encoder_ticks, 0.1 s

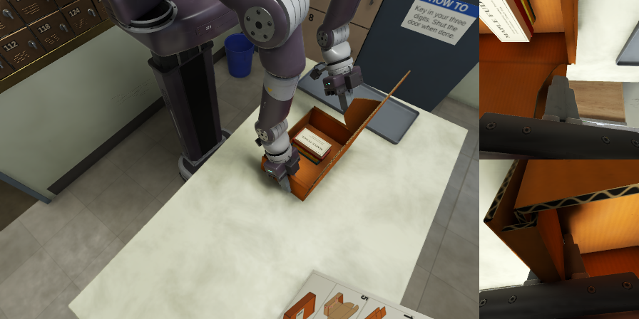R joints -11 71 31 80 10 -26 1, 472 -124 824, 42 0 -91, -1 100 0, 17. L joints -6 41 54 88 -10 -46 -1, 483 120 945, 65 -19 -74, 28 96 0, 0. Torso joints 890. Base. Camera 591 -453 1519, -36 36 -86, 73 69 -1
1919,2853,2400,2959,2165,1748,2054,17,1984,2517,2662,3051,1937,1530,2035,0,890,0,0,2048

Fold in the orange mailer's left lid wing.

1919,2850,2406,2962,2151,1730,2058,10,1913,2549,2624,3033,2068,1553,2046,0,887,0,0,2048
